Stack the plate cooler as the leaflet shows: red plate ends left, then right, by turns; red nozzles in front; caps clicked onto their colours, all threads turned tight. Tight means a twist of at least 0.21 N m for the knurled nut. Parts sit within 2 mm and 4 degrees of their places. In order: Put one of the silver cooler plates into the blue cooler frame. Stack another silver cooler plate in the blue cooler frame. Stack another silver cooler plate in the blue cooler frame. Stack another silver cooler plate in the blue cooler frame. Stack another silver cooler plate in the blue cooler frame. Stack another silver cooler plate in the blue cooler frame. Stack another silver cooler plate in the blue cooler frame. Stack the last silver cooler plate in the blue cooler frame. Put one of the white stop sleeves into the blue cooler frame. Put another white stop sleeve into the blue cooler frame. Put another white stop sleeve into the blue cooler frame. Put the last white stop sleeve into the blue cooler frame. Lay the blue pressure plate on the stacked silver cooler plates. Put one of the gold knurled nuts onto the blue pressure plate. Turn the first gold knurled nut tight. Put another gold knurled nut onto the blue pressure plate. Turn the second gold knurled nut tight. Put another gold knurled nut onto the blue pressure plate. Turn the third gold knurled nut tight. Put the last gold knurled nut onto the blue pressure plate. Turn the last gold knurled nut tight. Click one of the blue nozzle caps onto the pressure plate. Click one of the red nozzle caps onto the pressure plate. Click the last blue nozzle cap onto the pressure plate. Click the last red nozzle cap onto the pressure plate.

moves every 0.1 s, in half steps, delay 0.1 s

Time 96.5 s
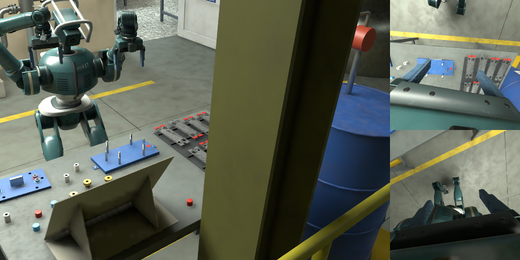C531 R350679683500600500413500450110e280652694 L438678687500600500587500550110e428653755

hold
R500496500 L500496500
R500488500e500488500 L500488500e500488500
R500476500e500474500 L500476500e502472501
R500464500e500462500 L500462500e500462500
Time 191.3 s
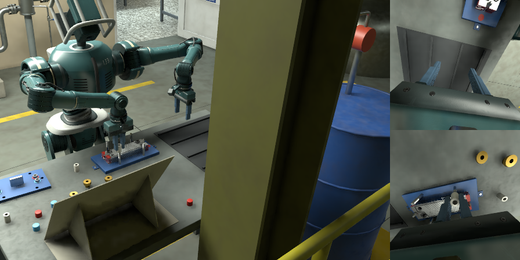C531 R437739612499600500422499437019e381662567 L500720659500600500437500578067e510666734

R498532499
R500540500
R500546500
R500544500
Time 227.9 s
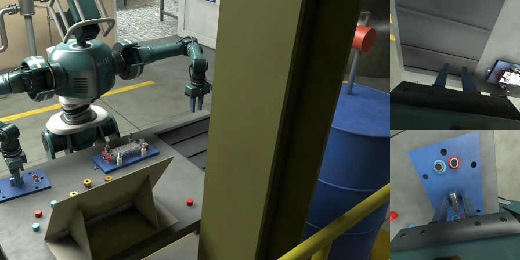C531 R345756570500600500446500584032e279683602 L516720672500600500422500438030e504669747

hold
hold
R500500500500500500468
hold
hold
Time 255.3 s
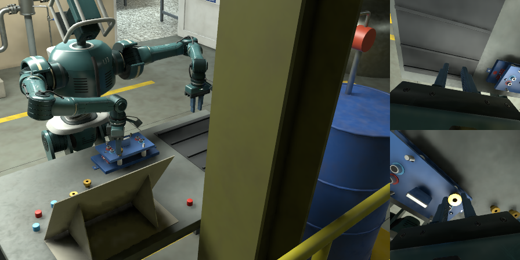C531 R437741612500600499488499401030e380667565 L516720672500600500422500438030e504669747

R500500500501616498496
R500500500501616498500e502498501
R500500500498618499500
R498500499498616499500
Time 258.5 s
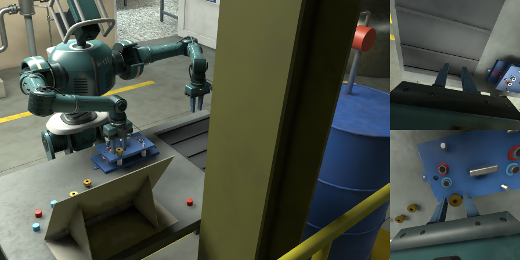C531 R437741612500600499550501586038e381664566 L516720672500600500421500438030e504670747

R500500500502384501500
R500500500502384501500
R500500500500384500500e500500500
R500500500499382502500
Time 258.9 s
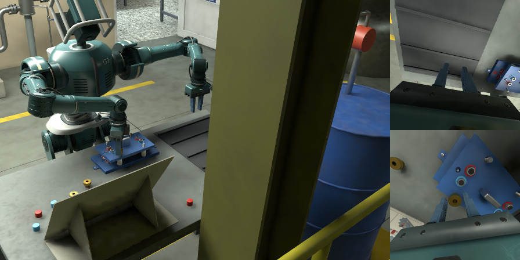C531 R437741612500600500475500597038e381665566 L516720672500600500422500438030e504670747

R500500500499384502500
R500500500502384501500
R500500500502384501500
R500500500502382501500
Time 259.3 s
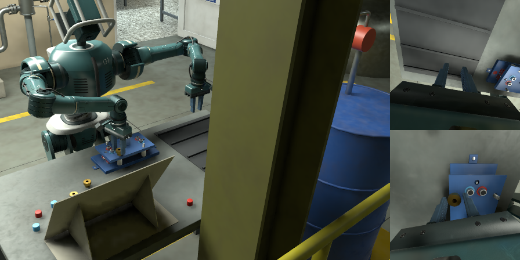C531 R437741612500600500405500532038e381666565 L516720672500600500421500438030e504670747

R500500500499384502500e500498500
R500500500499384502500
R500500500502382501500
R500500500502382501500
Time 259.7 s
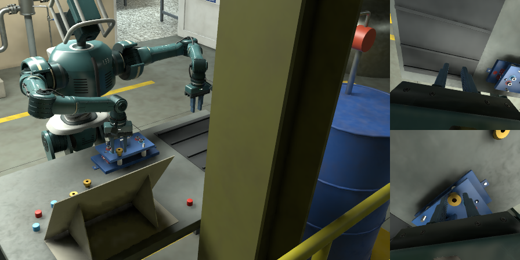C531 R437741612499600500410500456038e380667565 L516720672500600500422500438030e504670747

R500500500500384500500e500498500
R500500500499384502500
R500500500499384502500
R500500500502384501500
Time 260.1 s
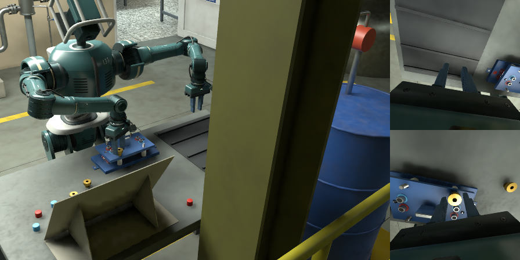C531 R437741612500600500477500403038e381667565 L516720672500600500421500438030e504670747

R500500500502390501500
R500500500500414500500
R500500500500442500500
R500500500499468502500
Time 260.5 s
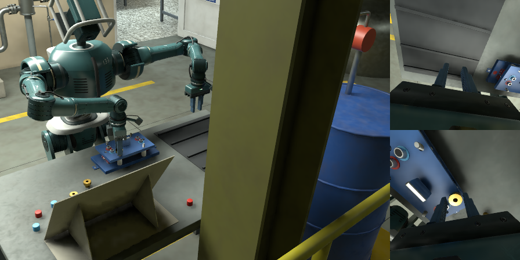C531 R437741612500600500544500410038e380668565 L516720672500600500421500438030e504670747

hold
hold
hold
R500500500501526498488e497490500
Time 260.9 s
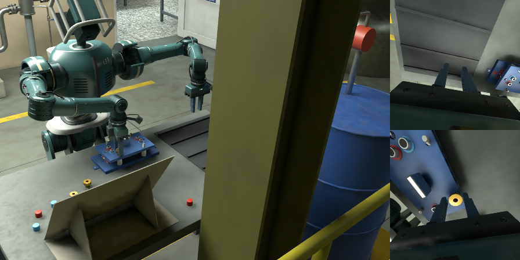C531 R437741612499600500546500411038e380668565 L516720672500600500422500438030e504670747

R500500500501554498500
R500500500500582500500
R499500502500604500500
R499500502501616498500
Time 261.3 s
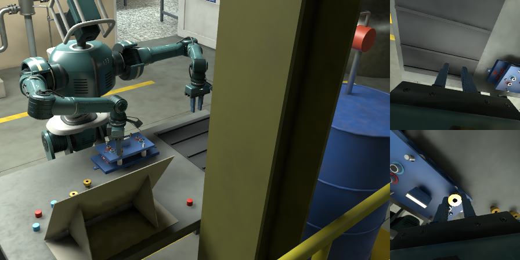C531 R437741612500600500489500401029e380667565 L516720672500600500422500438030e504670747

R499500502501618498500
R499500502501616498500
R500500500501616498500e502496501
R500500500501618498500
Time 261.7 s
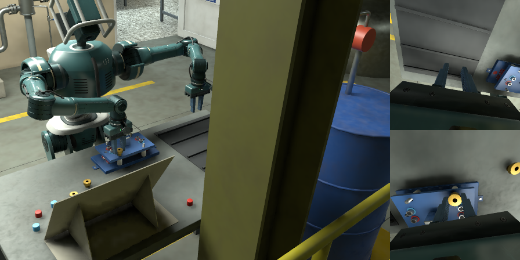C531 R437742612500600500411500455029e380667565 L516720672500600500421500438030e504670747

R500500500501618498500
R498500499501616498500e496492499
R498500499501618498500
R498500499501616498500
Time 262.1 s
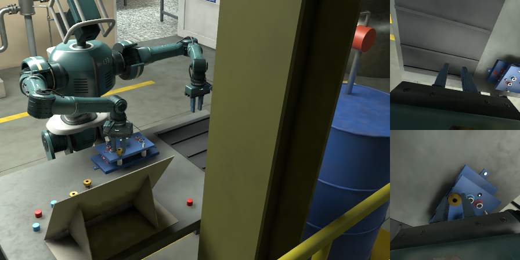C531 R437742612500600501409500541029e380666565 L516720672500600500422500438030e504670747

R498500499501616498500
R497500500500616500500
R497500500500618500500
R497500500500618500500e503492503
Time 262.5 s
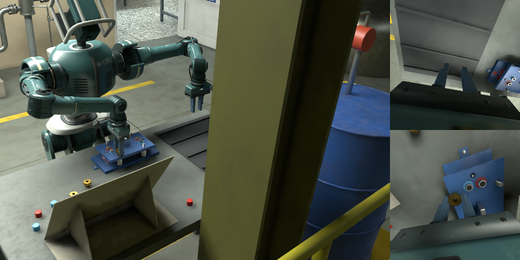C531 R437742612501600500463500593029e380666565 L516720672500600500422500438030e504670747

R497500500500618500500
R497500500500618500500
R497500500501616498500
R496500502501616498500e500490503
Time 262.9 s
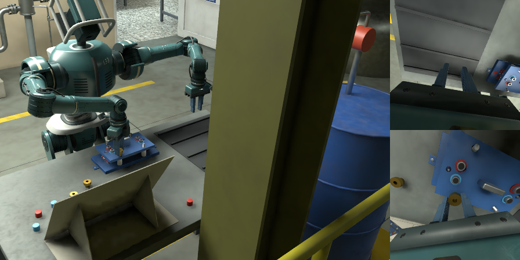C531 R437742612501600500549500587029e380665566 L516720672500600500421500438030e504670747

R496500502503618500500
R496500502503616500500
R497500503503616500500
R497500503503614500500
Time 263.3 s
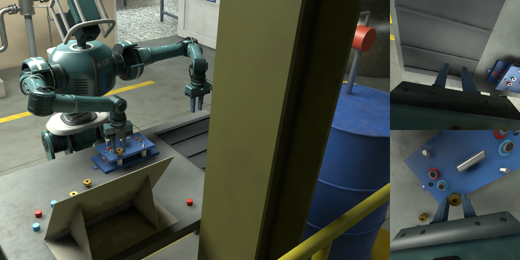C531 R437742612501600500599499517029e381664566 L516720672500600500422500438030e504670747

R497500503503612500500
R499500502501590498500
R499500502500558500510e502490501
R499500502500506500509
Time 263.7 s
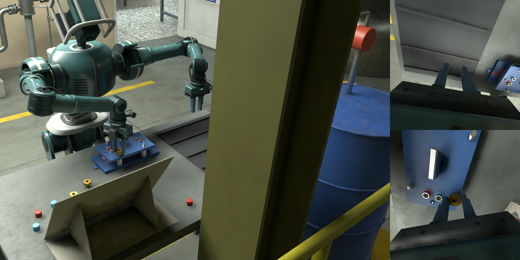C531 R437742612500600500588499453030e381663566 L516720672500600500421500438030e504670747

R499500502500458500500
R500500500500420500500
R500500500499396502500
R500500500499384502500
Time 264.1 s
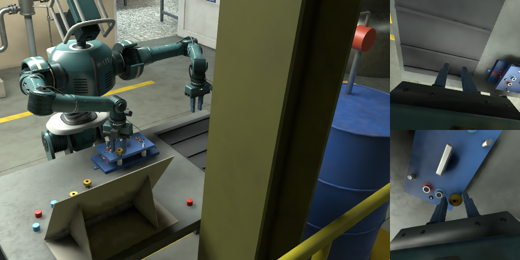C531 R437742612500600500600500504038e381664566 L516720672500600500421500438030e504670747

R500500500500384500500
R501500498500384500500e502500501
R500500500499382502500
R500500500499382502500
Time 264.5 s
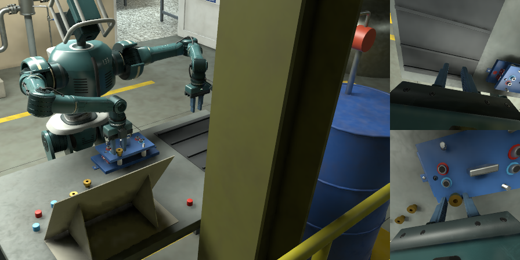C531 R437742612500600500561500580038e381665566 L516720672500600500422500438030e504669747

R500500500499382502500
R500500500500384500500
R500500500500384500500
R500500500499382502500e500498500
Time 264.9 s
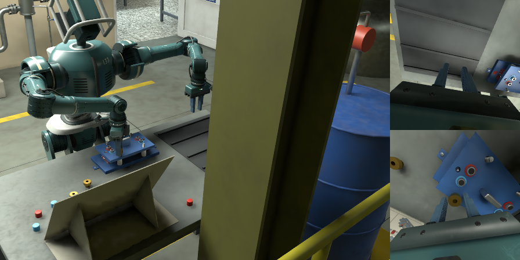C531 R437742612500600500476500597038e380666565 L516720672500600500421500438030e504670747

R500500500499384502500
R500500500500384500500
R500500500500382500500
R500500500499384502500e500496500
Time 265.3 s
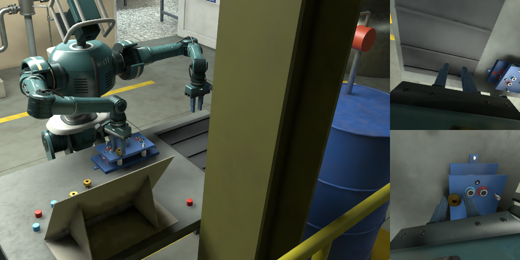C531 R437742612501600500410500543038e380667565 L516720672500600500422500438030e504670747

R500500500499384502500
R500498500499382502500
R500500500499384502500
R500500500500384500500
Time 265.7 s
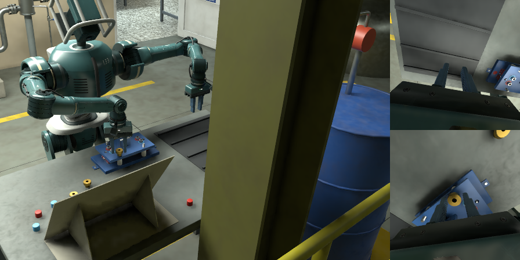C531 R437742612500600500415500448038e380667565 L516720672500600500422500438030e504670747

R500500500500384500500e502500501
R500500500499382502500
R501500498499384502500
R500500500499384502500
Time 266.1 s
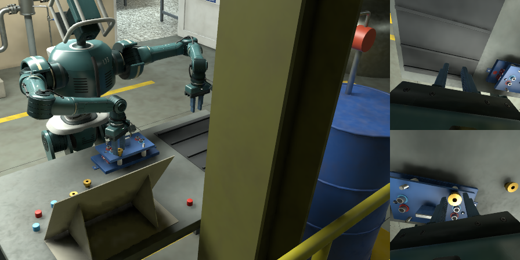C531 R437742612500600500486500401038e380667565 L516720672500600500421500438030e504669747

R500500500499388502500
R500500500499410502500
R500500500500440500500
R500500500500470500500
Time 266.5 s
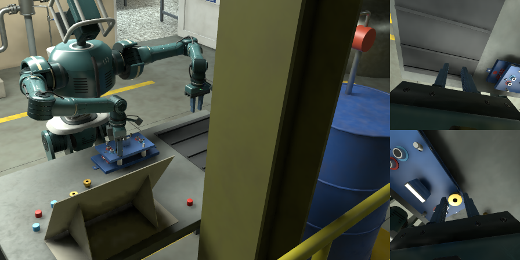C531 R437742612500600500544500410038e380668565 L516720672500600500421500438030e504669747

hold
hold
R500500500500524500488e503494503
R500500500500552500500
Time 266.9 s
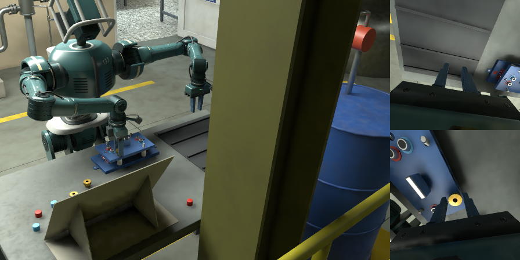C531 R437742612500600500533500406034e380668565 L516720672500600500422500438030e504669747

R500500500501584498500
R499500502501606498500
R499500502500614500500e502494501
R500500500500616500496
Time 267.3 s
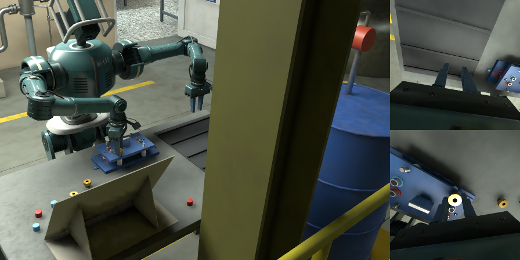C531 R437742612500600500457500410030e380667565 L516720672500600500421500438030e504670747

R500500500501618498500
R498500499501618498500
R498500499501618498500e499492502
R498500499500618500500
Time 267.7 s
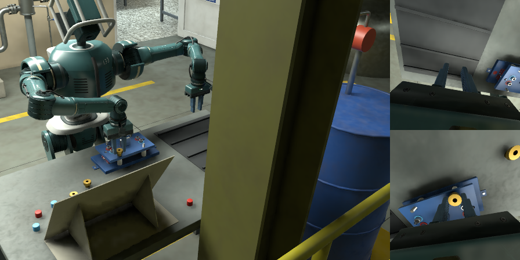C531 R437742612500600500403500477030e380666565 L516720672500600500422500438030e504670747

R498500499500616500500
R497500500500616500500
R497500500498616499500
R497500500498616499500
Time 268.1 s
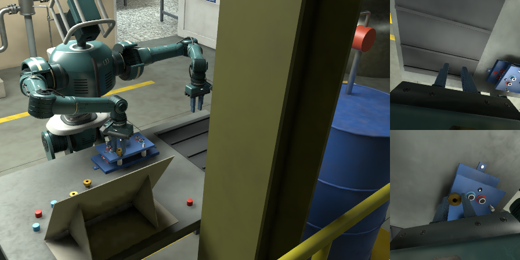C531 R437742612500600500420500560030e381666566 L516720672500600500422500438030e504670747

R497500500501616498500
R497500500501618498500e498496499
R497500500500616500500
R496500502500616500500
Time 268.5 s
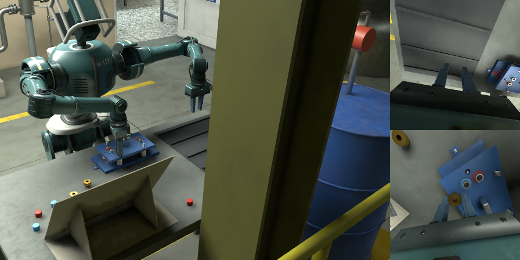C531 R437742612500600500496500600030e381666566 L516720672500600500421500438030e504669747

R496500502500616500500e502494501
R496500502500618500500
R496500502500618500500
R496500502501618498500e499492502
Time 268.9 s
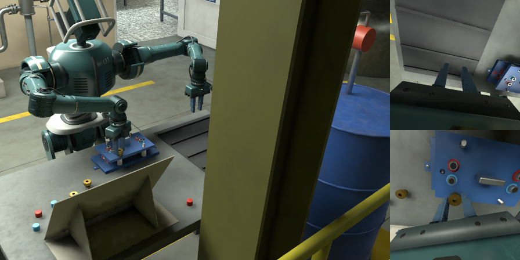C531 R437742612500600499576500565030e381665566 L516720672500600500421500438030e504669747

R496500502501616498500
R497500503503616500500
R497500503503616500500
R497500503501612498500e502494501
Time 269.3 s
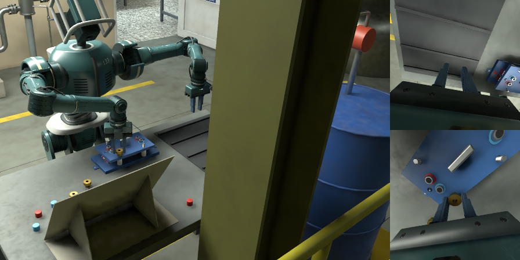C531 R437742612500600500600500494030e381664566 L516720672500600500422500438030e504670747

R497500503500588500500
R497500503502554501510
R497500503502504501508
R500500500500458500500
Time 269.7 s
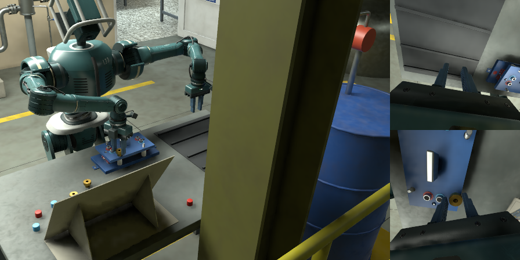C531 R437742613500600500590500456038e381664566 L516720672500600500421500438030e504669747

R500500500500420500500
R500500500500396500500
R500500500500386500500e502500501
R500500500499382502500
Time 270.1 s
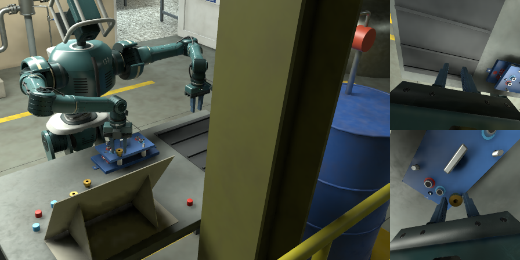C531 R437742613500600500593500537038e381664566 L516720672500600500421500438030e504669747

R500500500499382502500
R500500500500384500500
R500500500500384500500
R500500500499382502500
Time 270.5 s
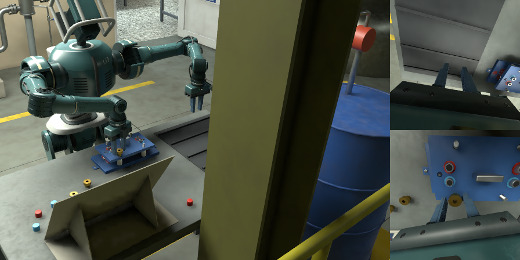C531 R437742613500600500541500591038e381665566 L516720672500600500421500438030e504669747

R500500500499384502500e503500503
R501500498499382502500
R500500500500382500500
R500500500502382501500
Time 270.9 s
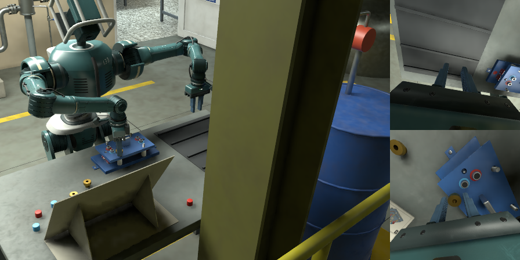C531 R437742612500600500454500589038e381666565 L516720672500600500422500438030e504670747

R500500500499384502500
R500500500499384502500e500496500
R500500500499382502500
R500500500500384500500
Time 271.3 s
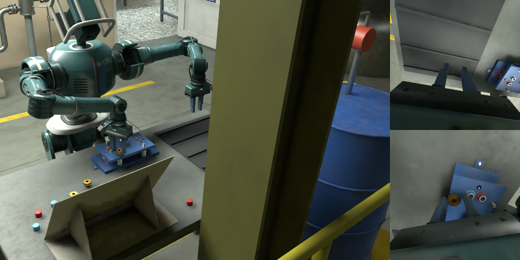C531 R437742612500600499402500521038e381666566 L516720672500600500422500438030e504670747

R500500500502384501500
R500500500499384502500
R500500500499384502500e502496501
R500500500499382502500
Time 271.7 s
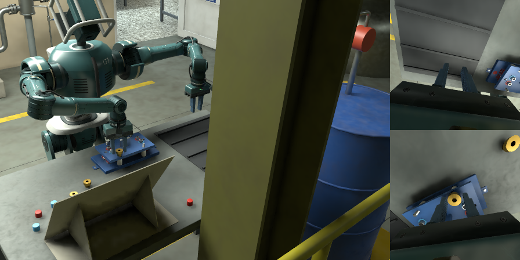C531 R437742613500600500429500429038e380667565 L516720672500600500421500438030e504670747

R501500498499384502500
R500500500499386502500
R500500500500402500500
R500500500502422501500
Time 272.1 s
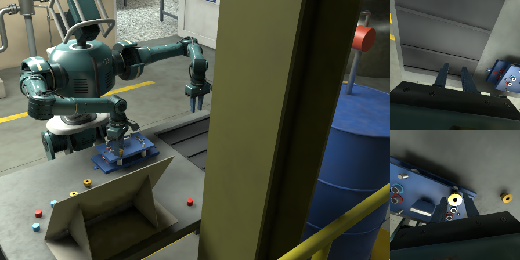C531 R437742612501600500493500400038e380668565 L516720672500600500422500438030e504670747

R500500500502456501500
hold
hold
hold
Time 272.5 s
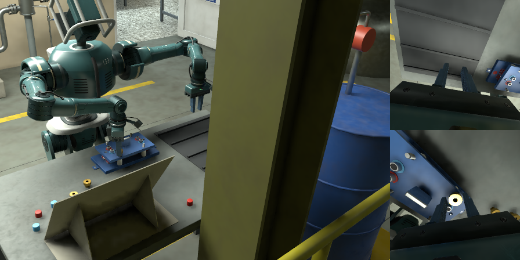C531 R437742613500600501513501401038e380668565 L516720672500600500421500438030e504670747

R500500500498526499488
R500500500498554499500e503492503
R500500500500582500500
R499500502501604498500
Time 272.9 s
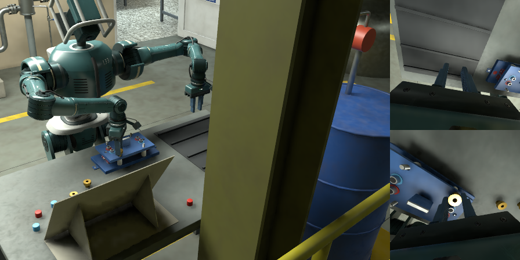C531 R437742612500600500475500403029e380667565 L516720672500600500421500438030e504670747

R499500502501614498500
R499500502501618498500e502494501
R499500502501616498500
R498500499501618498500
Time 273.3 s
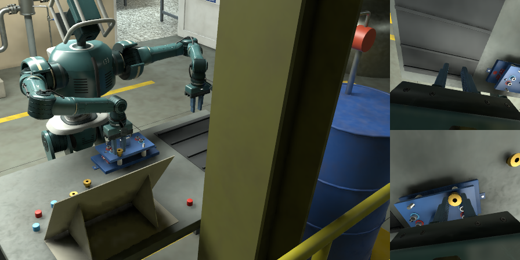C531 R437742612501600499410500457029e381667565 L516720672500600500422500438030e504670747

R498500499501618498500
R498500499501616498500e500494500
R497500497500618500500
R497500497500616500500
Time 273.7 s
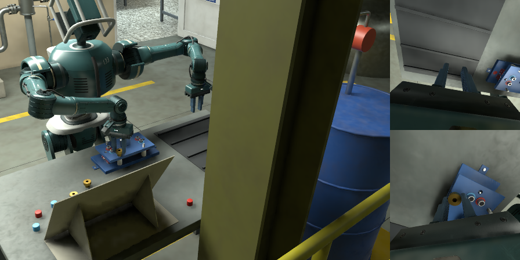C531 R437742612500600500409501542029e381666566 L516720672500600500422500438030e504669747

R496500499500618500500
R496500499498618499500e497492500
R496500499498618499500
R494500501500610500500
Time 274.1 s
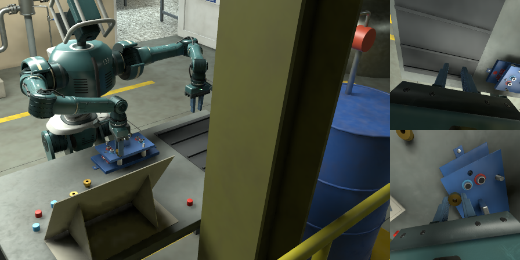C531 R437742612500600499486501599029e381666566 L516720672500600500422500438030e504670747

R494498501500584500500
R494498501500556500500
R494498501500542500500
R496500502500540500500
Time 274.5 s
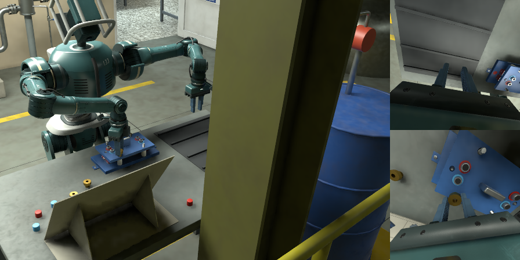C531 R437742612501600499529500596029e381666566 L516720672500600500422500438030e504670747

R496500502500538500500
R496500502502544501500
R496500502502570501500e502492501
R496500502500596500500
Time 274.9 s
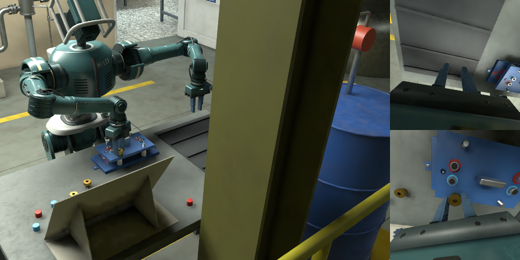C531 R437742612500600500561500579030e381666566 L516720672500600500421500438030e504670747

R500500500500496500500
hold
hold
hold
